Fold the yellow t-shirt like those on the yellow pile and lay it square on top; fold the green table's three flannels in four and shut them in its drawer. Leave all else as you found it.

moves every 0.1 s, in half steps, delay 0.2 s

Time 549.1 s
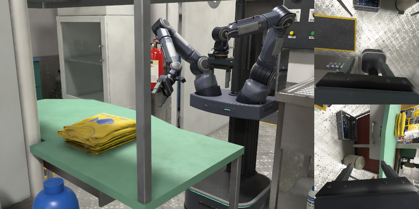C515 R497603648456559432467419451086e508513742 L570578608500600501426500567071e643502631

R497472538509502492500
R499482524506502495500e547476511
R497486518e544478498
R499490511502500499500e530484496
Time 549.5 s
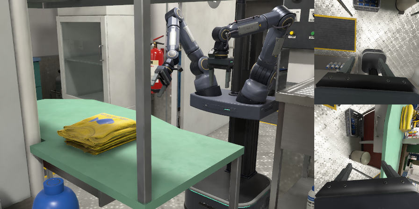C515 R496594661459569440460428443089e529499752 L570578608500600501426500567071e643503631

hold
hold
hold
hold
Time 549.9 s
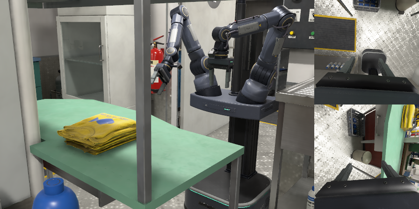C515 R496593663460570441460429443089e533497752 L570578608500600500426500567071e643502631

hold
hold
hold
hold
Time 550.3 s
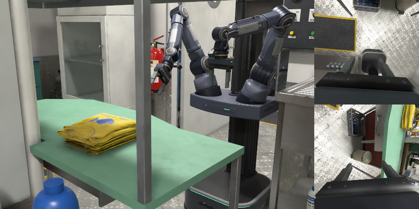C515 R496593663460570441460429443089e533497752 L570578608500600501426500567071e643502631

hold
hold
hold
hold
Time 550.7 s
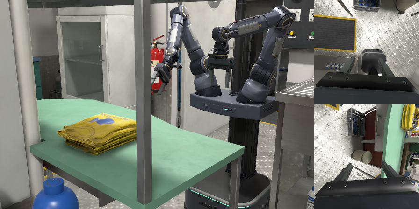C515 R496593663460570441460429443089e533497752 L570578608500600500426500567071e643502631

done
